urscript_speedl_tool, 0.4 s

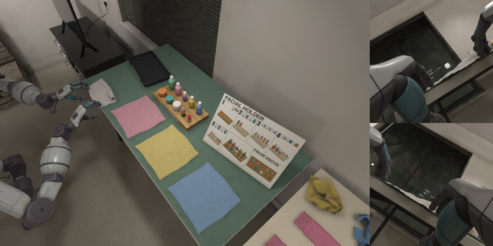R -578 1075 926, 58 53 62, 34 -85 40, 66, tips 21 14 153, 30 100 154, 6 100 154. L -693 1074 1081, 75 53 40, -48 85 -23, 66, tips 21 -15 153, 30 -101 155, 6 -101 155. Base. Camera 1054, -1 80 60, 100 1 0

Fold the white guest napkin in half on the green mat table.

speedl(in_tool([-0.013, 0.015, 0.025, 0.05, -0.12, -0.20]), a=5) # right
rq_move(114) # right
set_thumb([0.000, 0.000, 0.000]) # right
set_index([0.003, 0.002, 0.003]) # right
set_middle([0.000, 0.004, 0.000]) # right
speedl(in_tool([-0.013, -0.017, 0.024, -0.03, -0.13, 0.21]), a=5) # left
rq_move(115) # left
set_thumb([0.000, 0.000, 0.000]) # left
set_index([0.000, 0.000, 0.000]) # left
set_middle([0.000, 0.000, 0.000]) # left
set_base([0.000, 0.000, 0.000])
